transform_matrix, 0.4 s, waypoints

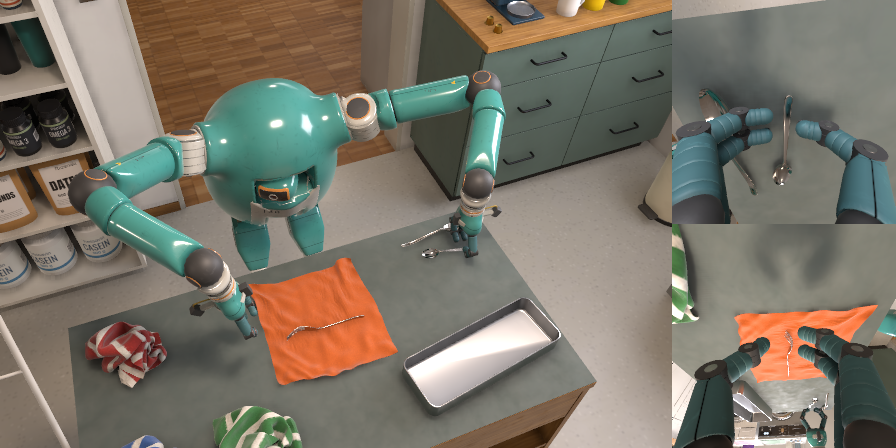R 542 -191 989, -1 26 -96, -100 1 1, 30, tips 0 -24 146, 12 23 147, -12 23 146. L 428 398 874, -1 0 -100, 99 -12 -1, 22, tips 0 20 129, 12 -19 131, -12 -19 131. Base. Camera 1252 -234 2101, -62 21 -76, 33 94 -1
right matrix: -0.008 -1.000 -0.005 0.542 -0.965 0.006 0.262 -0.191 -0.262 0.007 -0.965 0.989; gripper: 0.030; thumb: 0.000 -0.024 0.146; index: 0.012 0.023 0.147; middle: -0.012 0.023 0.146
left matrix: 0.119 0.993 -0.008 0.428 0.993 -0.119 0.000 0.398 -0.001 -0.008 -1.000 0.874; gripper: 0.022; thumb: 0.000 0.020 0.129; index: 0.012 -0.019 0.131; middle: -0.012 -0.019 0.131
base: 0.000 0.000 0.000

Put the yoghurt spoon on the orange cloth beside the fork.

right gripper: 0.031; thumb: 0.000 -0.025 0.146
left matrix: 0.120 0.993 -0.009 0.427 0.993 -0.120 0.000 0.399 -0.001 -0.009 -1.000 0.859
